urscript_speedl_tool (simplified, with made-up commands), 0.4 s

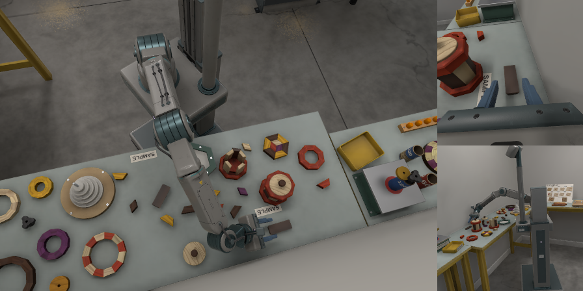R 248 1040 104, 80 57 19, 23 0 -97, 46. Base. Camera 1097, 6 93 37, 100 -6 0

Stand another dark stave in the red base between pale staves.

speedl(in_tool([-0.003, 0.001, 0.005, 0.00, 0.00, 0.00]), a=5)
rq_move(149)
set_base([0.000, 0.000, 0.000])
